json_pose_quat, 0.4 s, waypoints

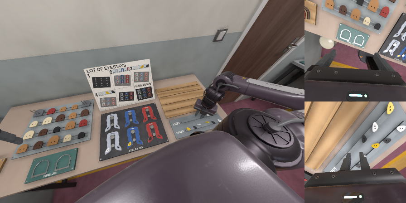R 236 -467 56, 0 1 -100, -87 -50 0, 24. L 445 361 274, 0 0 -100, 0 -100 0, 110. Base. Head -31 53. Camera 117 -39 633, 52 -32 -80, -52 -85 0
{"right": {"position": [0.236, -0.467, 0.056], "rotation": [0.002, -0.866, 0.499, 0.002], "gripper": 0.024}, "left": {"position": [0.445, 0.361, 0.274], "rotation": [0.000, 1.000, 0.000, -0.001], "gripper": 0.110}, "base": [0.000, 0.000, 0.000], "head": [-0.548, 0.920]}

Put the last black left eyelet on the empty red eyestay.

{"right": {"position": [0.226, -0.515, 0.037], "rotation": [-0.001, -0.865, 0.502, 0.000]}, "left": {"position": [0.445, 0.360, 0.274]}}
